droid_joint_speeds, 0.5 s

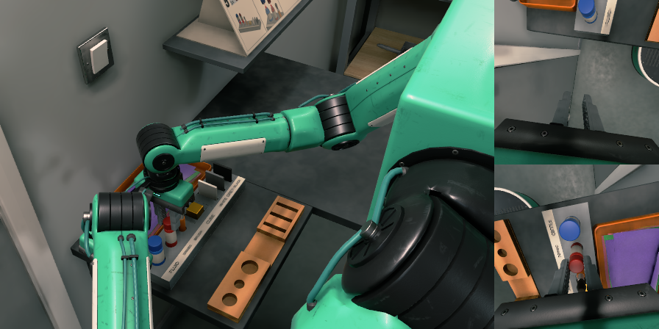R joints 35 9 -52 81 32 -97 -42, 565 -27 101, -1 -1 -100, 100 1 -1, 23. L joints 28 34 -47 111 33 -93 -40, 535 178 175, 26 -1 -96, -96 1 -26, 20. Torso joints 846. Base. Camera 102 526 947, 33 -64 -69, -88 -47 2

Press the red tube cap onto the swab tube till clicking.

[0.00, -0.01, -0.01, -0.03, 0.00, 0.02, -0.02, 0.88, 0.00, 0.00, 0.00, 0.00, 0.00, 0.00, 0.00, 0.82, 0.000, 0.000, 0.000, 0.000]
